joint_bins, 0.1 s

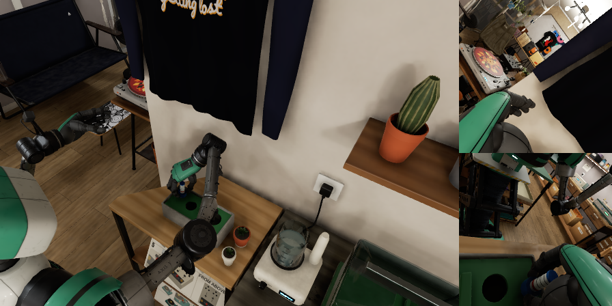R joints 90 20 -62 49 108 -111 -100, 561 -116 101, -4 6 -100, -71 70 7, 21, tips 14 30 124, 24 66 125, 5 66 125, -10 43 56, -22 42 51. L joints 36 20 -2 140 24 -71 106, 533 142 341, 60 -80 1, -79 -60 8, 96, tips 15 12 123, 21 -106 124, 4 -106 125, -13 -107 122, -28 -104 102. Torso joints 188. Base. Camera -16 -542 989, 65 29 -70, 44 -90 4

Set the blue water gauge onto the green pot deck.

127 129 128 129 128 129 128 14 128 127 128 128 128 128 128 128 128 128 128 128 128 128 128 128 128 128 128 128 128 128 255 128 128 128 128 128 128 128 128 128 128 128 128 128 128 128 128 128 128 128
